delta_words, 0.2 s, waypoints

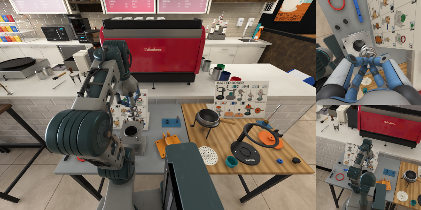R -139 381 478, 1 99 14, 87 -8 49, 5, tips 0 -12 156, 12 0 157, 0 13 157, -12 0 157. Base. Head -98 39. Camera 723, 0 64 77, 100 0 0

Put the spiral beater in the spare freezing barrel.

R left 16 down 16 near 20 tipnear 7 tipleft 1 close 5t500518489i473500481m500472481r527500481 B500500500 E500500
